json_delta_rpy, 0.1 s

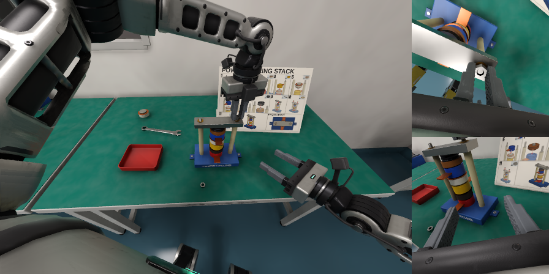R 413 -97 134, 57 80 -18, 82 -58 0, 68. L 490 35 221, 0 0 -100, 54 -84 0, 16. Base. Head 17 46. Camera 117 24 491, 66 21 -72, 30 -95 0

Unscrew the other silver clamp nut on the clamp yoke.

{"left": {"rotation": {"roll": 0.0, "pitch": 0.0, "yaw": 11.6}, "grip": 0.00}}
